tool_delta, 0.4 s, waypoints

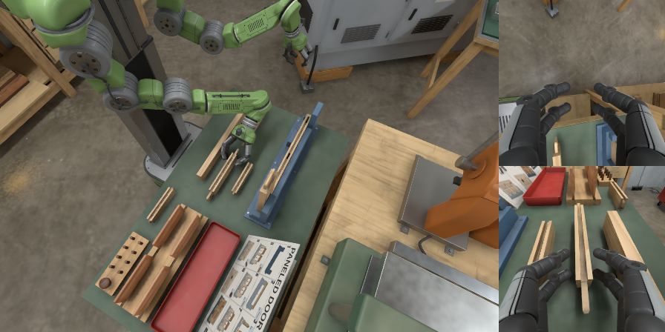R -60 934 466, -43 57 -70, -86 -3 51, 33, tips 19 -25 147, 18 25 146, -18 25 146, -18 -25 146. L 224 804 885, 35 93 9, 82 -25 -51, 35, tips 18 25 147, 18 -25 146, -18 -25 146, -18 25 146. Base. Camera 972, 1 91 42, 100 -1 0

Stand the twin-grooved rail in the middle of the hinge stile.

R493500506500499500473t500516496i500481495m500482495r500519495 L500500500t500500499i500500500m500500499r500500499 B500500500
